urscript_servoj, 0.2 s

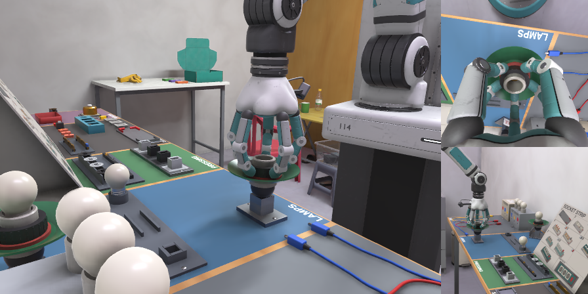R joints 10 8 127 0 45 -40, 455 -67 97, 0 0 -100, 86 51 0, 48, tips 0 -31 146, 30 -10 146, 20 26 146, -19 27 146, -30 -10 146. Torso joints 619. Camera 928 259 289, -71 -64 -28, -67 74 2
servoj([0.1682, 0.1407, 2.2230, -0.0052, 0.7775, -0.6948])
rq_move(177)
set_thumb([0.000, -0.031, 0.146])
set_index([0.030, -0.010, 0.146])
set_middle([0.020, 0.026, 0.146])
set_ring([-0.019, 0.027, 0.146])
set_little([-0.030, -0.010, 0.146])
set_torso([0.619])

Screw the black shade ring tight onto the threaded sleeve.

servoj([0.1682, 0.1436, 2.2215, -0.0052, 0.7788, -0.2324])
rq_move(201)
set_thumb([0.000, -0.010, 0.136])
set_index([0.001, 0.000, 0.130])
set_middle([0.001, 0.001, 0.131])
set_ring([-0.001, 0.002, 0.130])
set_little([-0.003, -0.001, 0.131])
